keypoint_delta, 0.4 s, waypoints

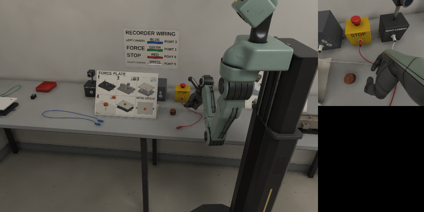R 188 844 1417, -63 77 -11, 46 48 75, 12, tips 22 34 129, 24 78 130, 7 52 89, -13 48 80. Base. Camera 1720, 0 51 86, 100 0 0

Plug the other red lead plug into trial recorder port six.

R478495460543528485524513489t500501500i499500500m500500500r500501500 B500500500
